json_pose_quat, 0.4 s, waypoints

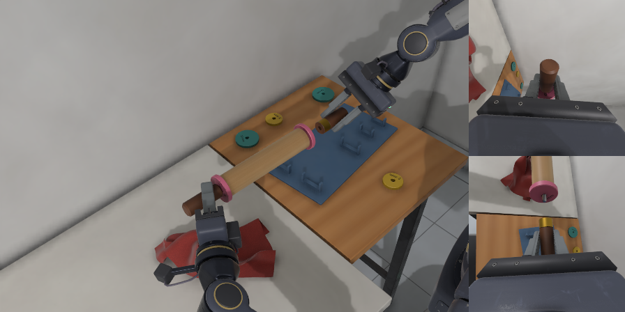R 489 121 205, 35 58 -74, 90 2 44, 27. L 483 445 216, 87 -50 0, 0 0 100, 27. Base. Camera -13 706 869, 59 -39 -71, -61 -79 -7
{"right": {"position": [0.489, 0.121, 0.205], "rotation": [0.058, -0.603, -0.710, -0.358], "gripper": 0.027}, "left": {"position": [0.483, 0.445, 0.216], "rotation": [0.611, 0.612, 0.357, 0.353], "gripper": 0.027}, "base": [0.000, 0.000, 0.000]}

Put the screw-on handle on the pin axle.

{"right": {"position": [0.484, 0.136, 0.214], "rotation": [0.048, -0.599, -0.708, -0.371], "gripper": 0.000}, "left": {"position": [0.483, 0.444, 0.217], "rotation": [0.615, 0.608, 0.358, 0.351], "gripper": 0.000}}
